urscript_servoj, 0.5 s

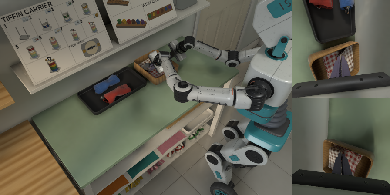R joints 52 -10 -31 66 0 -83 -49, 686 -10 849, 61 2 -79, -79 15 -60, 4. L joints 82 28 -89 69 74 -48 -58, 711 113 849, 55 -29 -79, 79 -15 60, 4. Torso joints 293. Base. Camera -41 1124 1942, 41 -53 -74, -79 -62 0
servoj([0.9102, -0.1776, -0.5450, 1.1511, 0.0038, -1.4502, -0.8479]) # right
rq_move(246) # right
servoj([1.4397, 0.4841, -1.5590, 1.1971, 1.2851, -0.8404, -1.0198]) # left
rq_move(247) # left
set_torso([0.293])
set_base([0.000, 0.000, 0.0000])

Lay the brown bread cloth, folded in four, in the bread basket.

servoj([0.8971, -0.1804, -0.5368, 1.1570, 0.0229, -1.4807, -0.8514]) # right
rq_move(255) # right
servoj([1.4372, 0.4796, -1.5613, 1.1957, 1.3099, -0.8860, -1.0286]) # left
rq_move(253) # left
